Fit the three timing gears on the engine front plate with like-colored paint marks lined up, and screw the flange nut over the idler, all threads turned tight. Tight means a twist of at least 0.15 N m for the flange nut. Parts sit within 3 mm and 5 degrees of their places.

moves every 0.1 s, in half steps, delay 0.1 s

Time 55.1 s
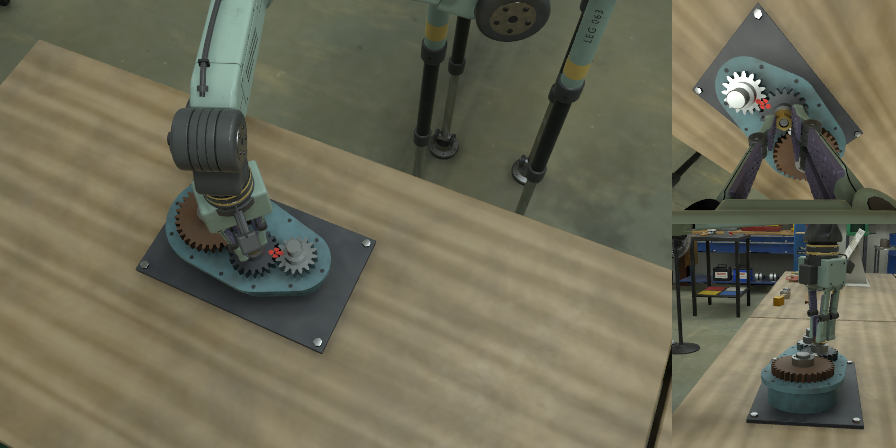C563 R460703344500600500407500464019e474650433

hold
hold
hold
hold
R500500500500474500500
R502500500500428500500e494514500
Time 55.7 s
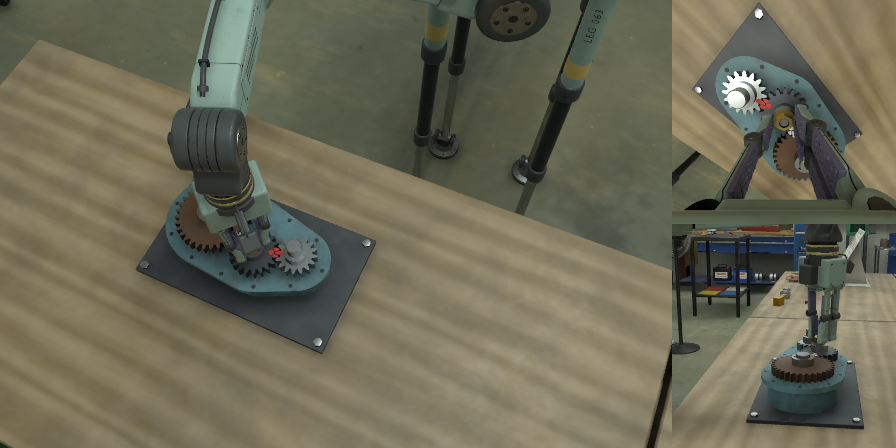C563 R460703344500600500407500463027e474651433

R502500500500394500500
R500500500500380500500e492522499
R500502500500378500500
R500500500500376500500e492524495
R500500502502376500500
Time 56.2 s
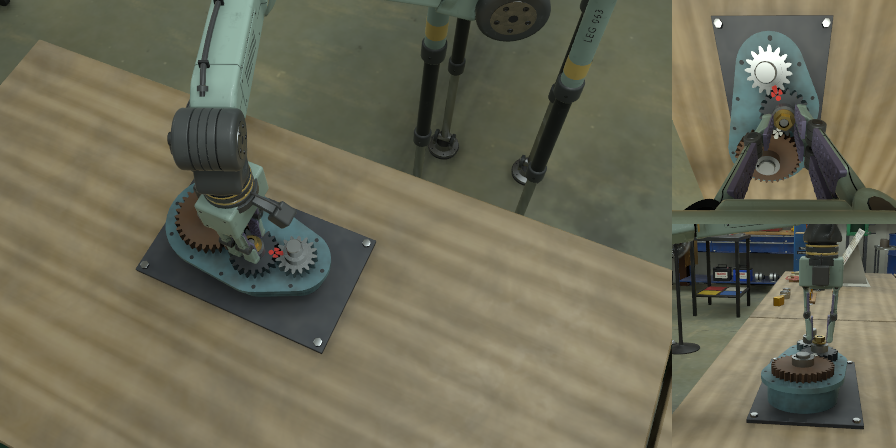C563 R460703344500600499467499406027e472656433

R500500502500374500500e494520498
R500502502500374500500
R500500502500376502500e496514500
R500500500500378502500
R498498500500376500500e498506496
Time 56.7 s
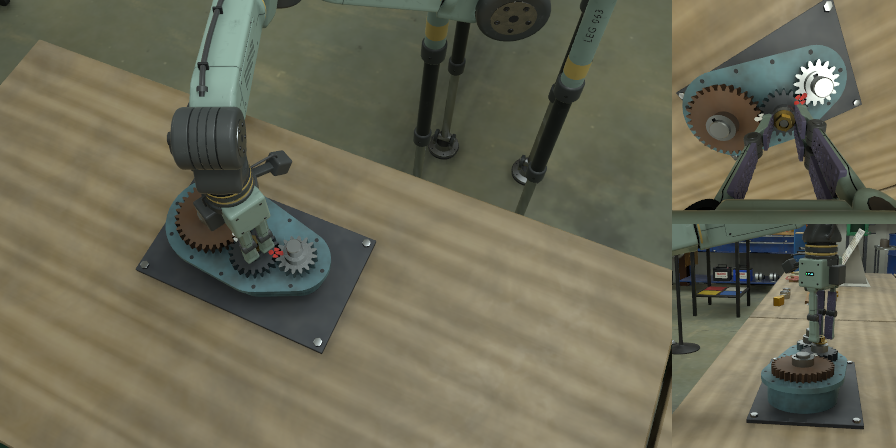C563 R460704345500600500569500428027e471662432

R498500500502374500500e502492500
R498500500502376500500e502492498
R500500500500376500500
R500500500500378500500e500504502
R500502500500374500500e504488504
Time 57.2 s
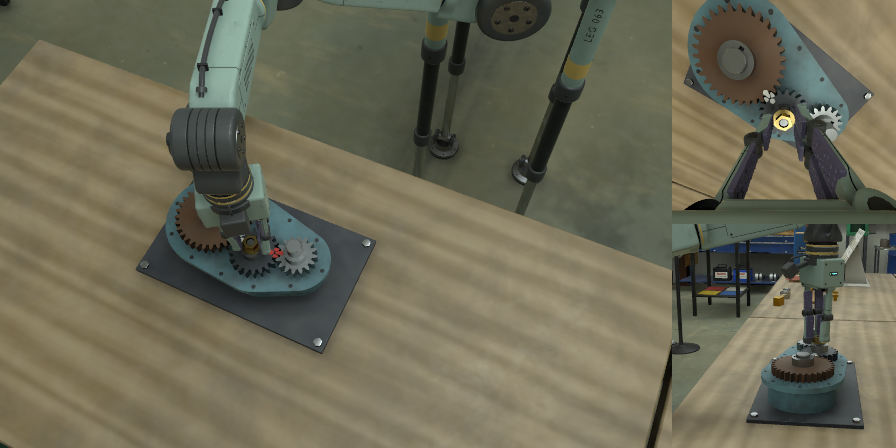C563 R460703344500600500596500527027e470663432

R498500500500374502500e502492502
R498500498500376500500e498508498
R500500498500376500500e498506496
R500500498500374500500e502490500
R500500500500378500500e502494502
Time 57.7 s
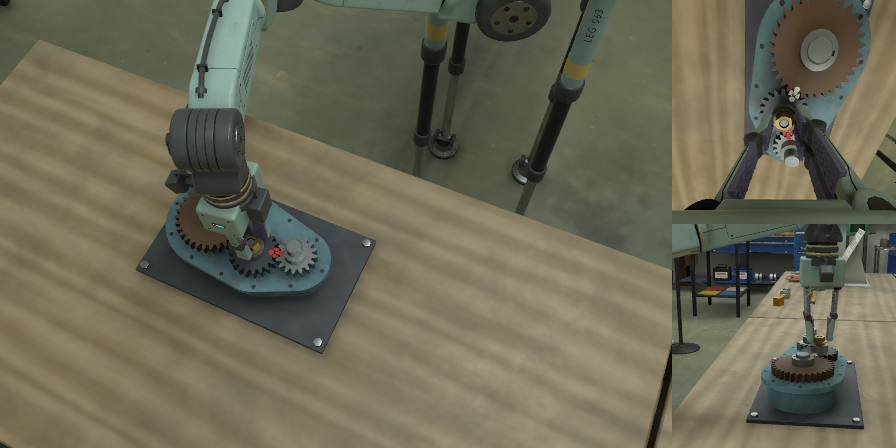C563 R459703344500600500519500598027e470663432

R500500500500376500500
R500500498500378500500e496518496
R502500498500402500500
R500500500500448500500
R500500500500484500486
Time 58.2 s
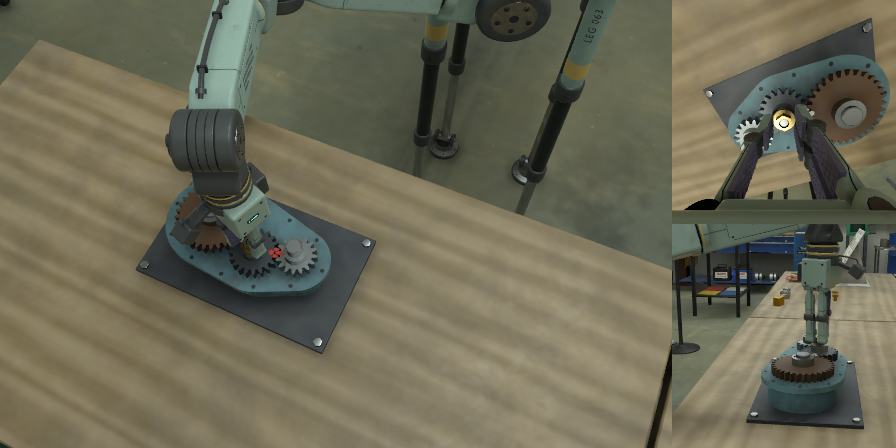C563 R459703344500600500426500568027e470664431

hold
hold
hold
hold
hold
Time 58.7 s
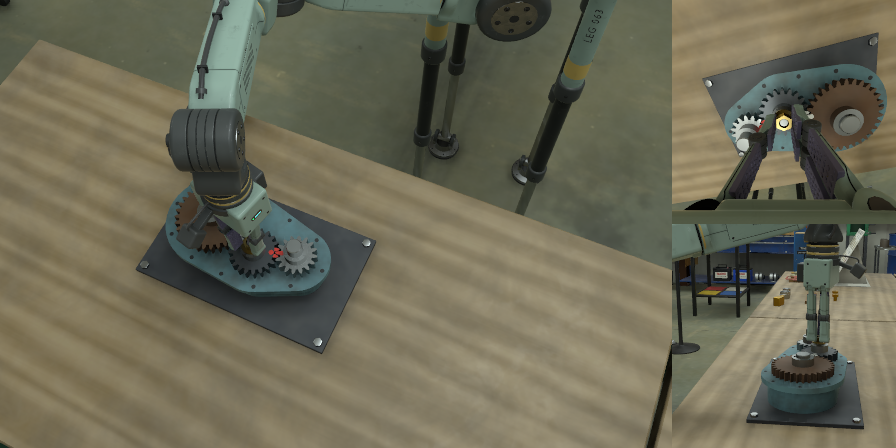C563 R459703344500600500422500562019e470665431

R500500500500526500492
R500500500500572500500e504484504
R500500500500608500500
R500500502500622500500e505478508
R500500502500626500500
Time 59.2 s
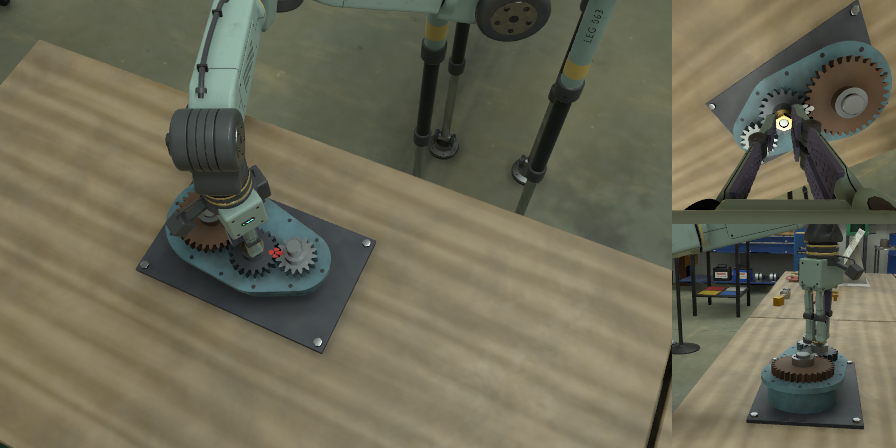C563 R459703344500600500454500589019e470662432

R502500502500624500500e506478504
R502500500500624500500
R502500500500624500500e508474505
R502500500500622500500
R502500500500624500500e508474505
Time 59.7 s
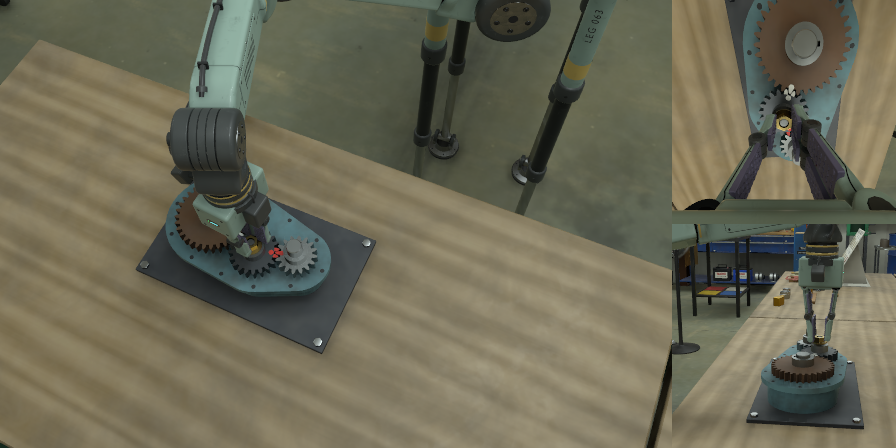C563 R459703344500600500558500582019e472657433

R502500500500622500500
R502500500500624500500e510472503
R502500500500622500500
R502500500498624500500e502496502
R502500500498624500500
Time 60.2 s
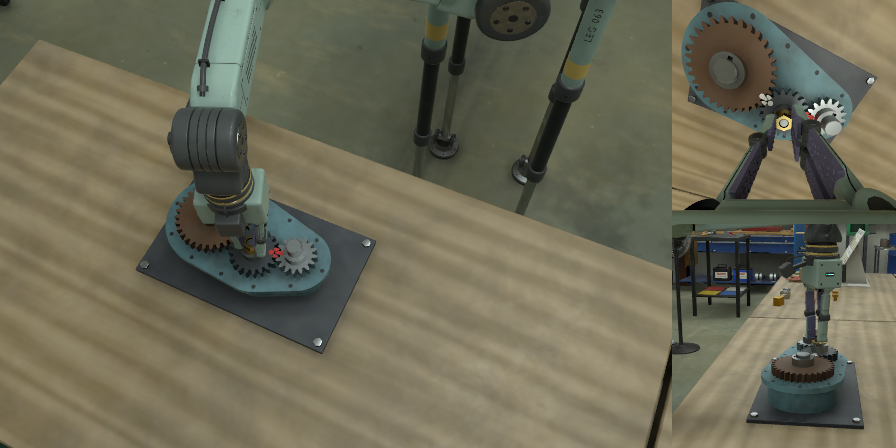C563 R460704344500600500599500487019e474651433

R502500500500624500500e496510500
R502500498500626498500
R502500498500624498500
R502500498500624500500e502498500
R500500500500622500500
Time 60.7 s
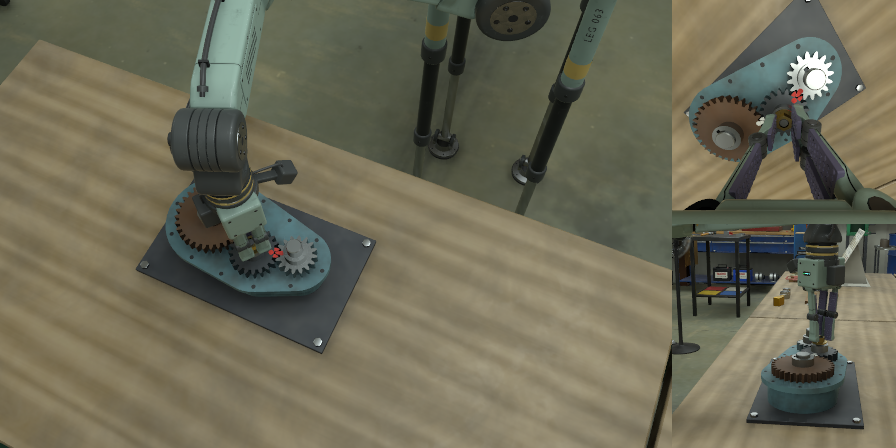C563 R460704344500600500533500406019e474651433

R500500500498624500500e498504500
R500500500500624500500e498506500
R500500500500624500500
R500500500500624500500e508482501
R500500500500600500500
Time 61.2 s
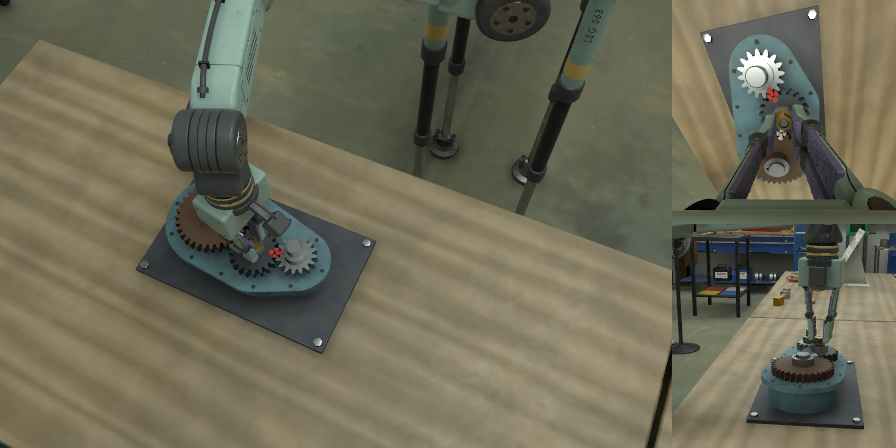C563 R460704344500600500433500425019e474652433

R500500500500552500500
hold
hold
hold
R500500500500500500510
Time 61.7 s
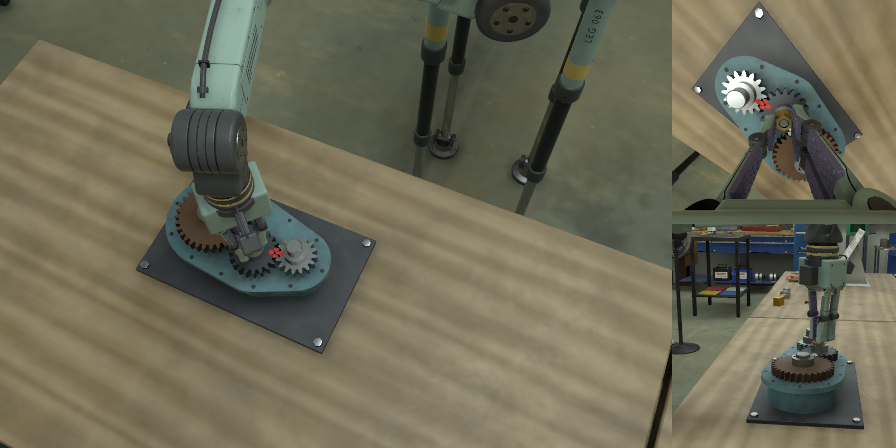C563 R460704344500600500407500462019e475649433

R500500500500500500508
hold
R500500500
R500500500500474500500
R502500500500426500500e494514502
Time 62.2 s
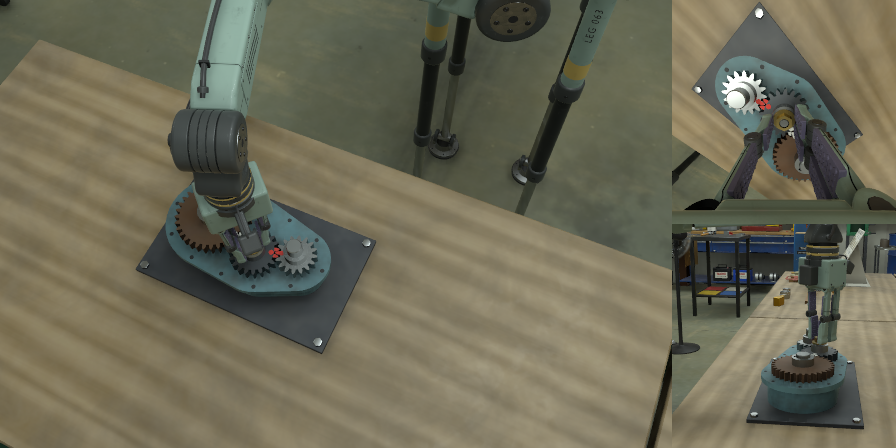C563 R460704344500600500408500461027e475649433

R502500500500390500500
R500500502500376500500e490526501
R500500502500376500500
R500500502500374500500e492522497
R500500500500376500500
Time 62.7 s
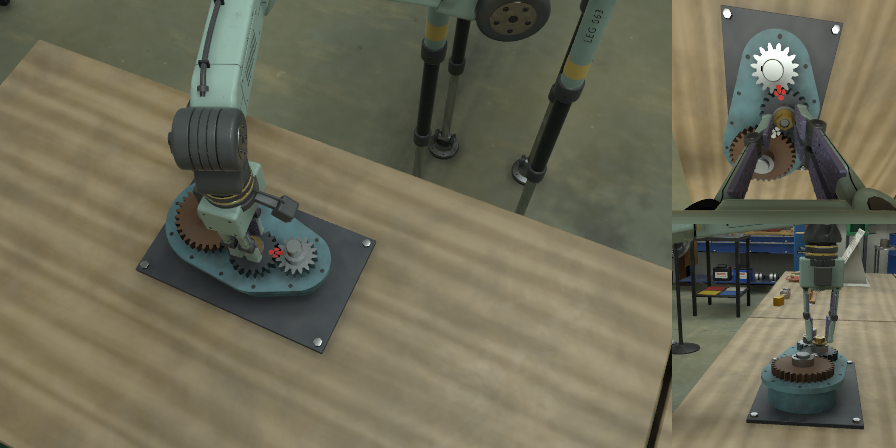C563 R460704344500600499479499402027e473655433

R500500500502376500500e494522496
R500500500500376500500
R500502500500374500500e494520498
R498502502500376502500
R498500502500376502500e496514496
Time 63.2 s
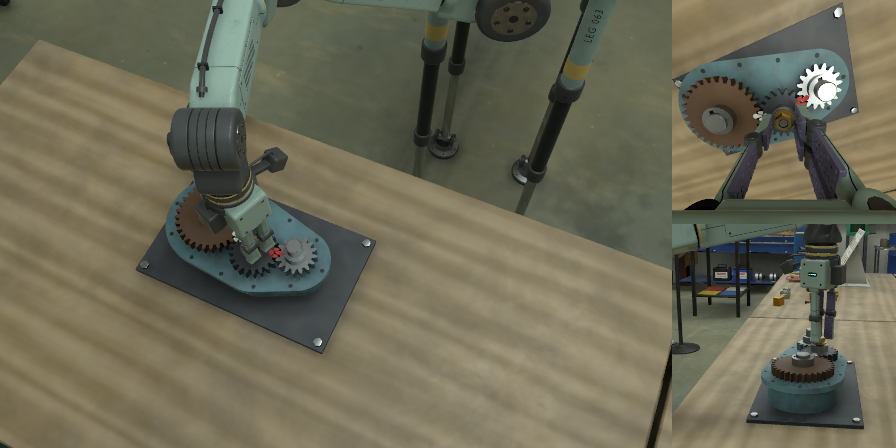C563 R460704344500600499577499436027e471661433

R500500500500376500500e498510498
R500500498500374500500e502492500
R500500500500374500500e502492500
R498500500500378502500
R498500500500376502500e498508498
